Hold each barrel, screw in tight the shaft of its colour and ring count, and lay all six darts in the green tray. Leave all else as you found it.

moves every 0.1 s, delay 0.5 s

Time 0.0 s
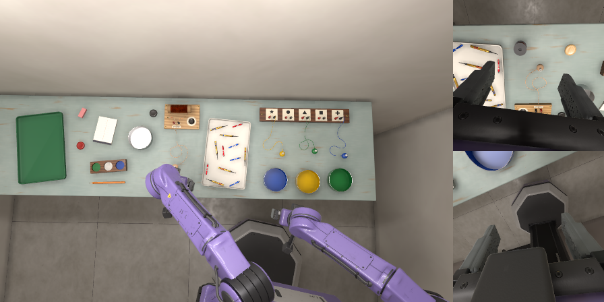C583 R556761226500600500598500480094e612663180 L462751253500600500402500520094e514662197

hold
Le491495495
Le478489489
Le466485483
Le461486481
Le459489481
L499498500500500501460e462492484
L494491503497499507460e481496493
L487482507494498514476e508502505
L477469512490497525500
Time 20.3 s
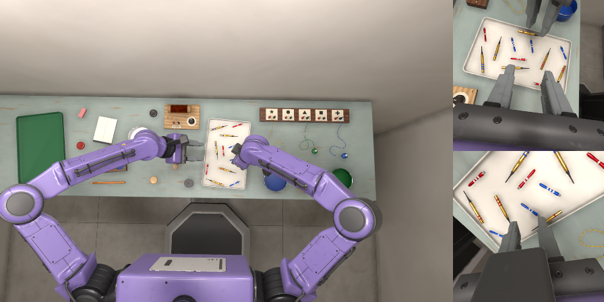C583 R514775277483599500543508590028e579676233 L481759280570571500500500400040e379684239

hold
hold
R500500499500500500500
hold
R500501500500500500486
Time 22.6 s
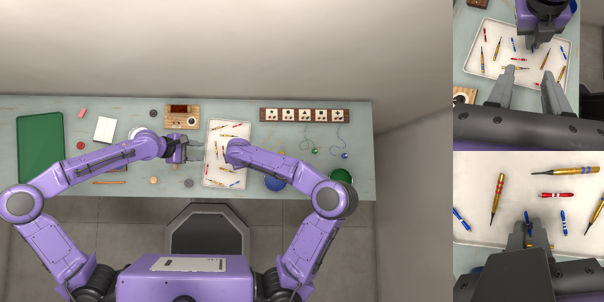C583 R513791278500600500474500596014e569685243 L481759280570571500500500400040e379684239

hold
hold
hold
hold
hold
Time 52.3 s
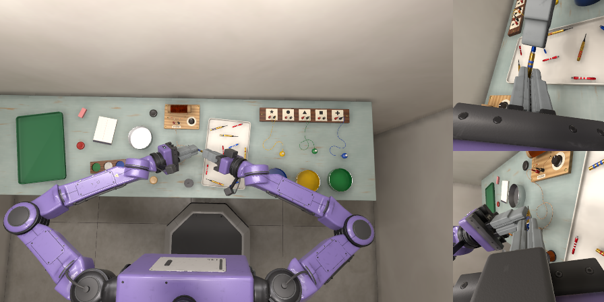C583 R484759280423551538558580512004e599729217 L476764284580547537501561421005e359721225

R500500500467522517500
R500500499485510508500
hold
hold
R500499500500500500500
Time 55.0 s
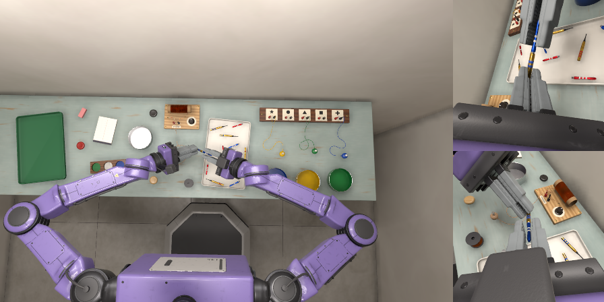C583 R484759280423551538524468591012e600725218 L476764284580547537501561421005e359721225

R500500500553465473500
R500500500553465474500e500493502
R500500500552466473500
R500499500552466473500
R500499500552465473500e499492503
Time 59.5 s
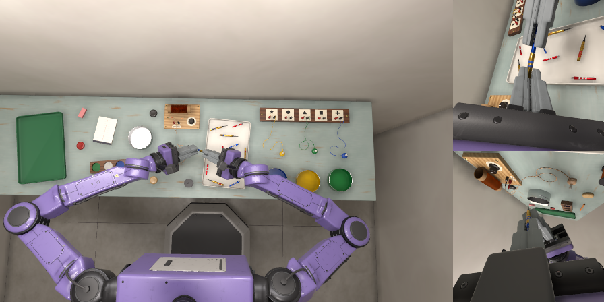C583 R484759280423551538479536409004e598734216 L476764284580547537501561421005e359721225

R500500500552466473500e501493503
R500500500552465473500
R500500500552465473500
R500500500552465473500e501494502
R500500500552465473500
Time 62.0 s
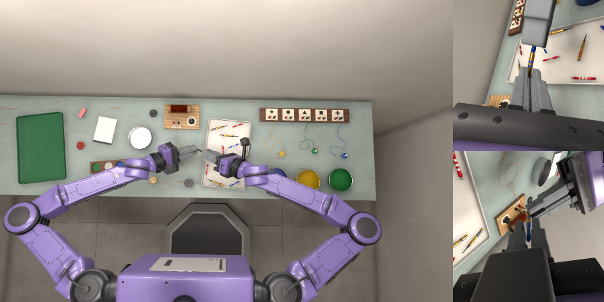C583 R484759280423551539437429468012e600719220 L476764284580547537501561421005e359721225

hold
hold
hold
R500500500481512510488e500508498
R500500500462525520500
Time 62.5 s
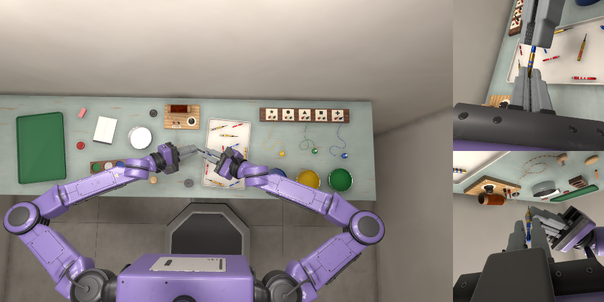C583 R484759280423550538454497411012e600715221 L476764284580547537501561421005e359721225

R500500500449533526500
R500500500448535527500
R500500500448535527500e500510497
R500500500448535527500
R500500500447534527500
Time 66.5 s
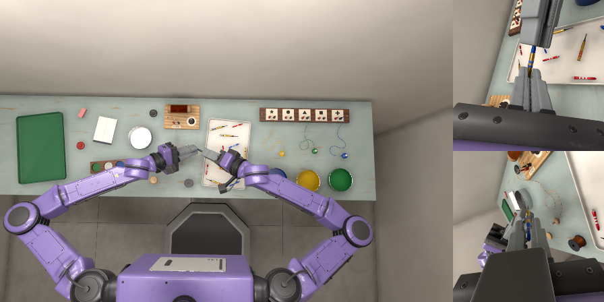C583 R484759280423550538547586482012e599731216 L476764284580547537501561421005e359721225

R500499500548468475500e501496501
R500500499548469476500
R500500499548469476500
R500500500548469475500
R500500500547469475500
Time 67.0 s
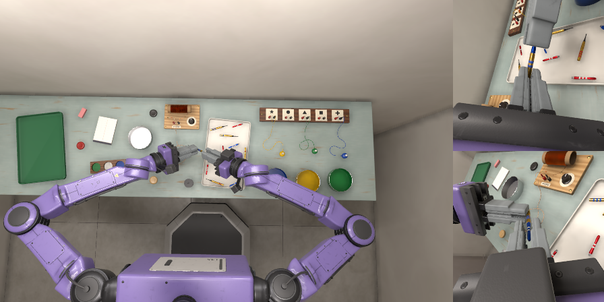C583 R484759280423551538561542568012e599728217 L476764284580547537501561421005e359721225

R500500500547468475500e501494502
R500500500548468475500
R500500500545470477500
R500500500530480485500
R500500500514491493500
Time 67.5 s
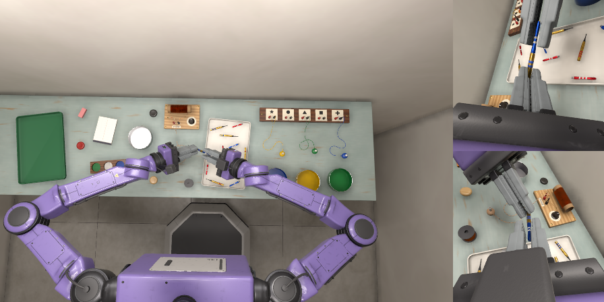C583 R484759280423551539516457589012e600725218 L476764284580547537501561421005e359721225

hold
hold
hold
R500499500481513510488
R500500500462525520500e500508497
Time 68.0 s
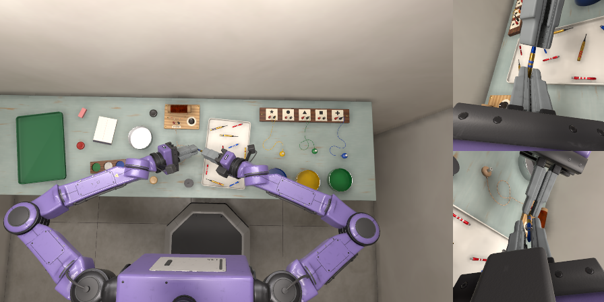C583 R484759280423551538464416540012e600722219 L476764284580547537501561421005e359721225

R500500500449533526500
R500500500447534527500
R500500500447535527500e500508497
R500500499448535527500
R500500499448534527500
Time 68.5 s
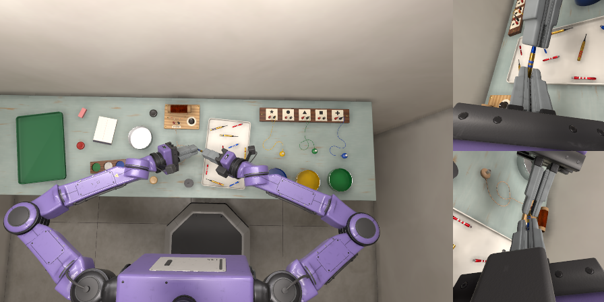C583 R484759280423551539474420553004e600722219 L476764284580547537501561421005e359721225

R500500500448534527500
R500500500447534527500e499508498
R500500500447534527500
R500500499447534527500
R500500499448535527500e499507497
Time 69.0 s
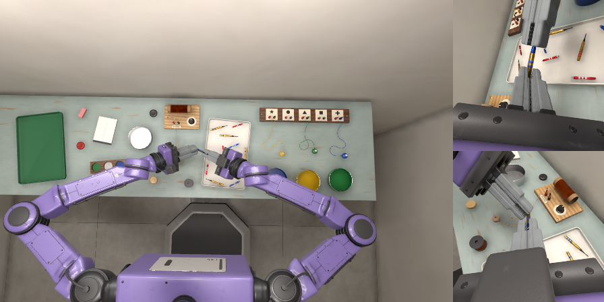C583 R484759280423550539541492591004e600726218 L476764284580547537501561421005e359721225

R500500499448535526500
R500500500448534527500
R500500500448534527500e498508497
R500500500447535527500
R500500499447535527500
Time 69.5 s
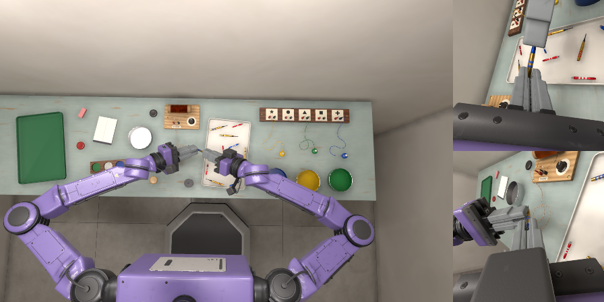C583 R484759280422551538561574526004e599729217 L476764284580547537501561421005e359721225

R500500500451533525500e499507498
R500500500467522517500
R500499500485510508500
hold
hold
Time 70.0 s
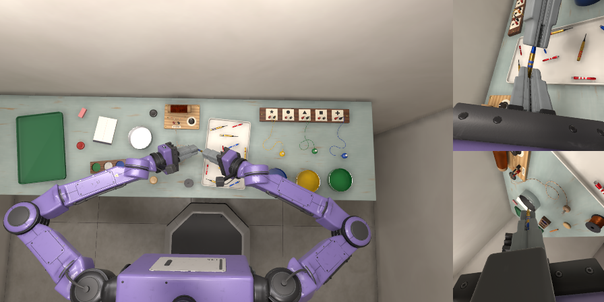C583 R484759280423551538513572432004e599733216 L476764284580547537501561421005e359721225

hold
R500500500500500500512
hold
hold
hold
R502499498 L497501501
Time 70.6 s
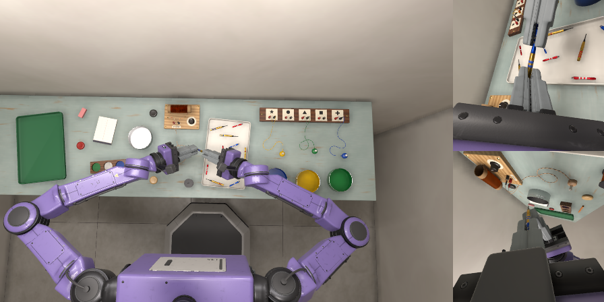C583 R484759280423550538482541410004e598734215 L476764284580547537501561421005e359721225

R505497497 L493504503
R509495495502498497512 L487506506503502504500
R511494495507493492500 L482505507508506510500
R510496496514487485500 L473502506514513519500e493485494
R508501499522479477500 L464496504520520528500e490481490
R507505501526473472500 L452493503522524533500e488481485
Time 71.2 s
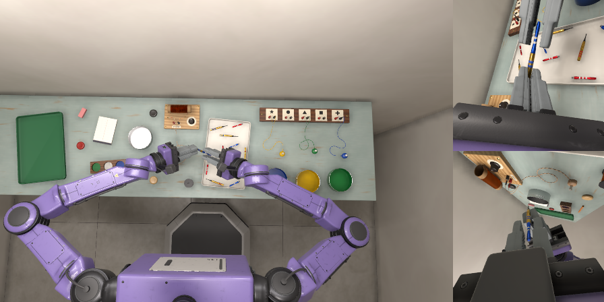C583 R484759280423550538482541410016e598734215 L475764284580547537501561421005e359721224

R508507503527470470500 L441493503521526533500e485482479
R509507505526468470500 L433496503518527531500e485488475
R511509506525466471500e491497515 L429497504515526528500
R512509507523464472500e492497514 L429499504513525525500
R513511507522463473500e491498514 L429500504510525523500
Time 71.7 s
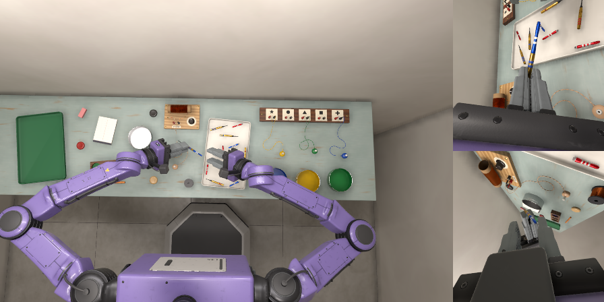C583 R488758278426557536504557418028e601730215 L465766287574558535476571433005e356716222

R514510508520461473500e492496514 L429501504508524522500
R515512508518460474500e490497514 L428502504507524521500
R515512508517459475500e489498514 L428503505506523519500
R515512508515457476500e489498514 L428503505505524519500
R515513508513456477500e488500514 L428504504504524518500
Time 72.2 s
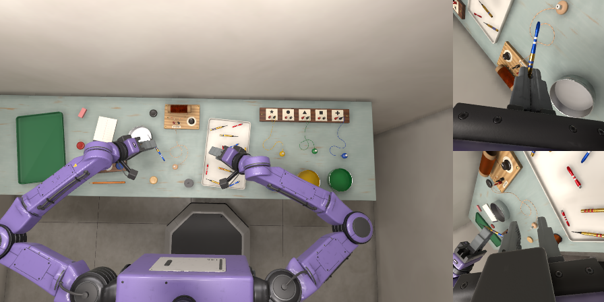C583 R493762280441575529567566466028e597727221 L435764288554580528424560476005e350710210

R515513508511455478500e488498514 L428505504503524518500
R515513508509455479500e488500513 L428506504502525518500
R515513508508454480500e487500513 L428507504501526518500
R514513507505453481500e486501513 L427508504500527518500
R513513505503452482500e485501513 L427509504499528518500
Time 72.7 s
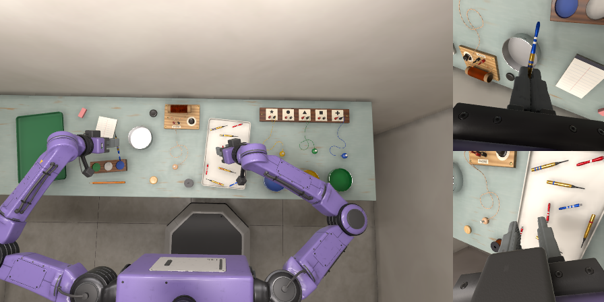C583 R500767284458589520587532537028e593726227 L401765289535591521407533516005e347709202

R511513504501452483500e484502513 L428511503497531519500
R510513504500452484500e483502513 L428512503495533520500
R508513503498458487500e485502511 L430515503492536521500
R506511502498468491500e488505507 L435518503490539521500
R504509501498480494500 L447520502489536519500
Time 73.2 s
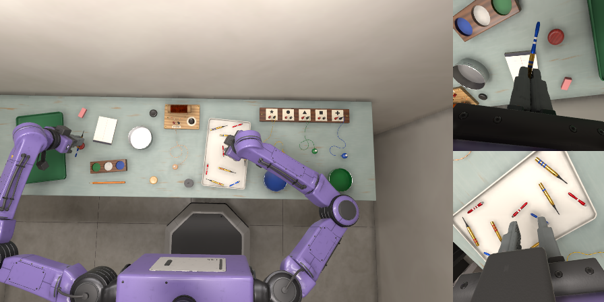C583 R507773288478597510540499591028e587726233 L368767291516598513417507555005e346709201

L463519501491528515500
R501501500500497499500 L479514500494517510500
L491508499
L497503500
hold
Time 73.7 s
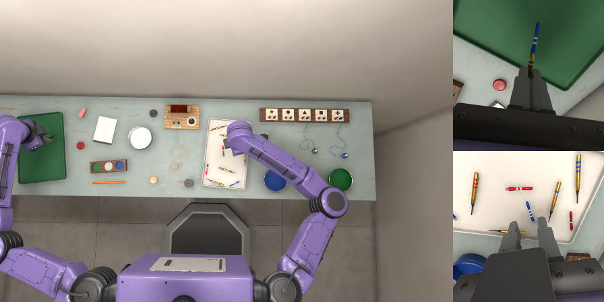C583 R511779290497600501470498595028e580728239 L335774292490600501459495591005e349710208

hold
R499504500500500500486 L500508500
R499509501 L500516501500501500500
R498516502 L500524501
R498521503 L499526501
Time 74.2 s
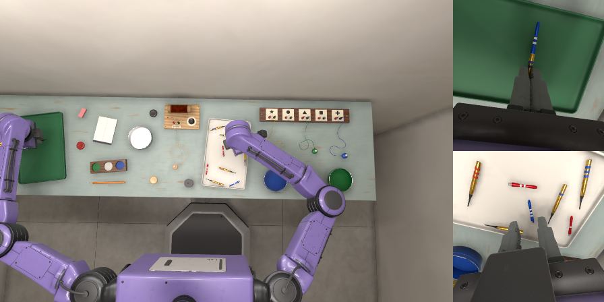C583 R512780290500600500462500592028e579728239 L325779292476597496485500599005e350712212

R498522502 L500521501
R499519501 L500513500
R500513500e498509498
R501508500
hold
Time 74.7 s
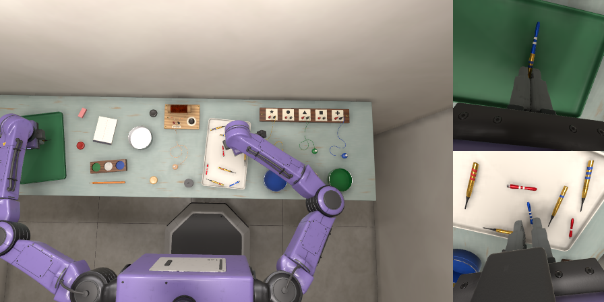C583 R511783290500600500462500592014e578729239 L324785292476597496486500599005e351713213

R500501500
hold
L500500500
hold
R500500500500501500486 L500500500500500500510
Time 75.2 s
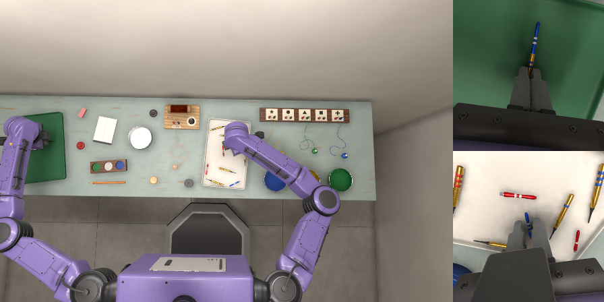C583 R511791291500600500462500592014e576733239 L324791292476597497486500599005e352715215

L500500500500500500507
R500500500500500500500
hold
R500495500 L501496500
R501486499 L502488500
R503473495499495500500 L510477501500500500515
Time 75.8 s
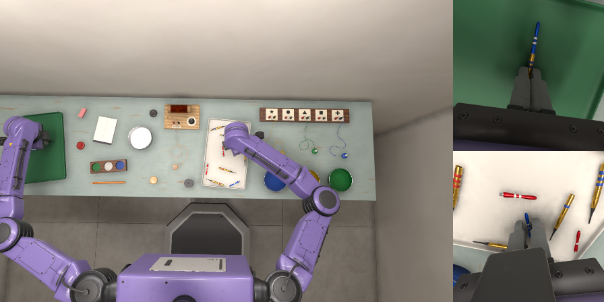C583 R511792291500600500462500592012e577734238 L324791292476597497486500599005e352715215

R505459489497485500500e509483500 L523468501
R509453480493472501500e512481498 L539466503501499499500
R514453472490459502500e515481495 L552470504501498497500
R518458464488451504500e518484491 L560477504
R520461458488448506500e521485487 L564482505500499497500
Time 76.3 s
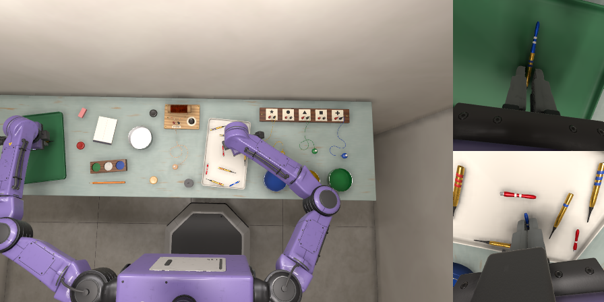C583 R511790291500600500462500593005e577732239 L325789293476597497486500599012e352714214

R522465454488448508500e522486484 L566486505500498497500
R523469452487448509500e523486482 L566489505500498497500
R523473452487448511500e521490481 L566491505500498497500
R522478454487448513500 L566493505500499497500
R520482459487449515500e518489481 L566494506500499497500e515498523
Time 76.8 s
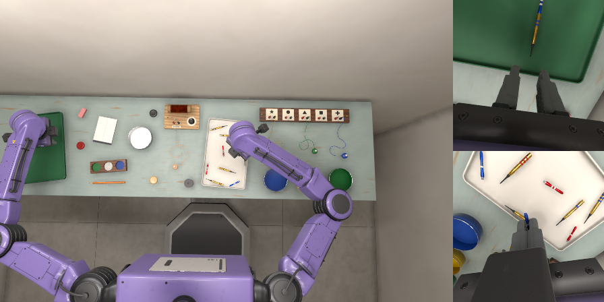C583 R515772283500600492429505570005e583724237 L340776294478597498485499599027e350710212

R517485464487450517500e515485484 L566495505500499497500e517499526
R513489472488455517500e511486488 L566497505500499497500e520499526
R508493481490464515500e506490493 L566497505e524497526
R504496490493476511500e501494498 L566498505501499498500e527496527
L566499505501499497500e529497528
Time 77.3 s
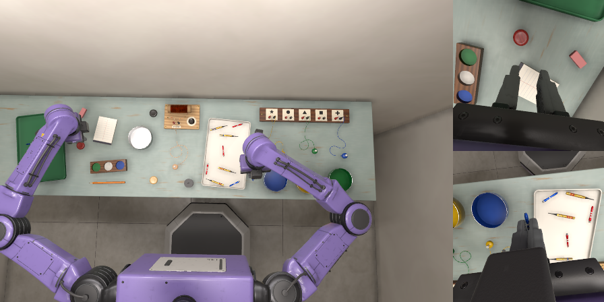C583 R526756259500596472401496484005e594719228 L374770297482598498482499598027e354708220

R501500499499496502500 L565499505501498497500e532498528
L565500505e535500527
L565500506500499498500
L566502505500499497500
L566502505501499497500e542501521
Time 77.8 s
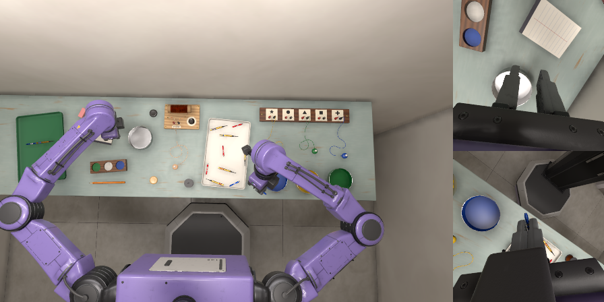C583 R532751247501590456435468431005e599714223 L405768300485599498481499598027e364707233

L566503505501499497500e545505519
L565504505501499497500e550505518
L565506505501498497500e551506514
L565507506501498497500e554506510
L565509506501498497500e557507506
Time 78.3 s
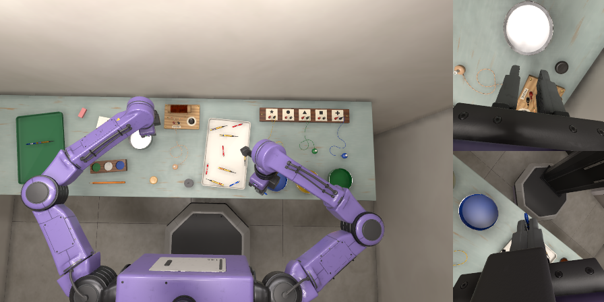C583 R532751247502590456438466429005e599714223 L433768303488599498478499598027e382706246

L564512506502499496500e559510503
L563517505502498496500e558514496
L554519505502498496500e553516492
L540520504501498496500
L523516503501499497500
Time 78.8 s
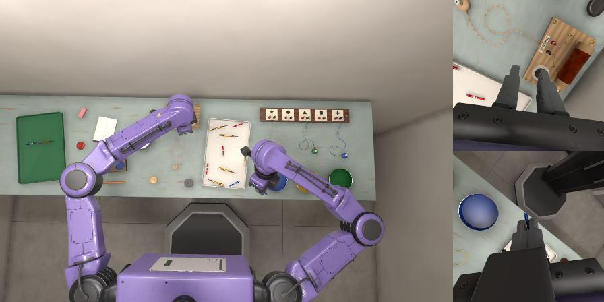C583 R532751247502590456438466429005e599714223 L467771305493600498475500597027e406708254

L509510502
hold
hold
hold
L500503501501500500487
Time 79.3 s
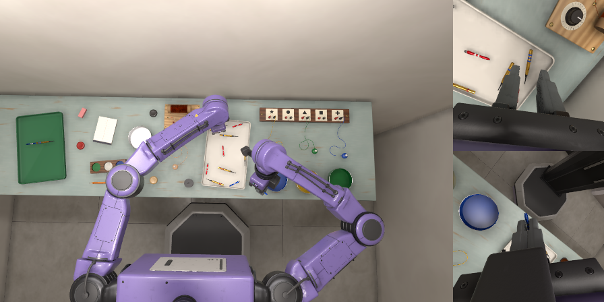C583 R532751247501590456438466429005e599714223 L494778308498600499473500596027e433714253

L500508502
L499515502
L499520502
L499522502
L500520501
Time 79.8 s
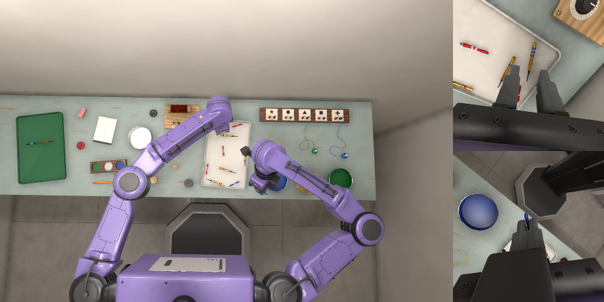C583 R532751247501590456438466429005e599714223 L497781308500600500472500596027e436715252

L500513500
L500508500
hold
hold
hold
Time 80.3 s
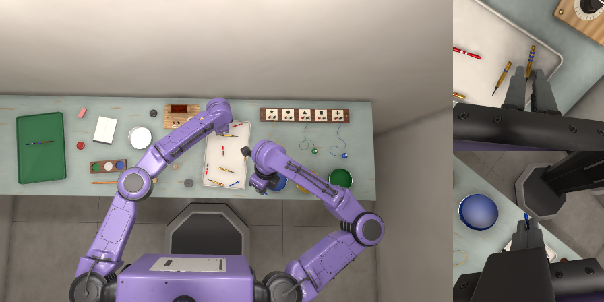C583 R532751247501590456438466429005e599714223 L496788309500600500472500596014e438718251

L500500500500500499485
hold
hold
hold
L500498500
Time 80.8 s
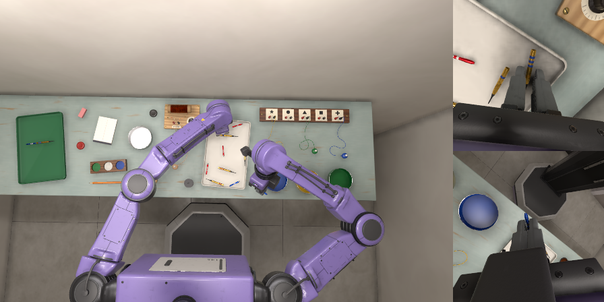C583 R532751247501590456438466429005e599714223 L496792309500600500472499596014e439720250

L499491499
L499482498500499500500
L496470495501492498500e474486509
L493462490501482495500e461481512
L490462485501468491500e446478510
L487468481500458487500e443477507
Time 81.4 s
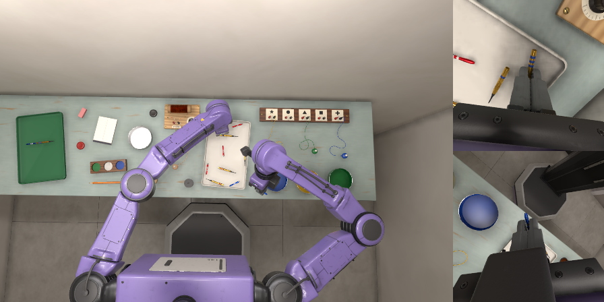C583 R532751247501590456438466429005e599714223 L497791309500600500472500596005e439720250

L484475478499452485500e442478502
L482479476497451484500e443480497
L481483473494451483500e444483492
R499500500499500499500 L479485471492451481500e445487488
R492500502497498498500 L479488470490452481500e447489484
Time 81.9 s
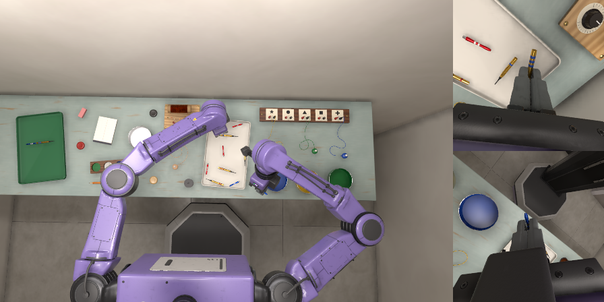C583 R532751247501590456438466429005e599714223 L495780307504600503458499591005e424713254

R483500505494497496500e482488524 L479490470489453480500e448493480
R470501510491496495500e469481536 L479493470486454479500e453496478
R460502514491496495500e460483542 L480495471485454478500e453502475
R454503516492496495500 L483497472483456478500
R453505516493497496500 L486499473481457477500
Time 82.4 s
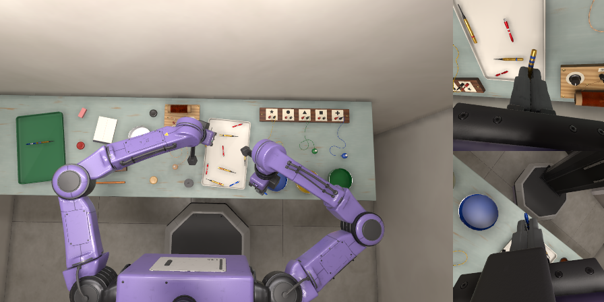C583 R532751247501589455438466429005e599714223 L486768295526596513406522528005e397703252

R453505516493497497500e447491532 L490499475479459476500e468510475
R454506517493498497500 L494501477479462477500e473514477
R453508518494498497500 L498503481483471482500
R454509517495498498500e443494518 L501504485489481487500
R462510514 L502503491494491493500
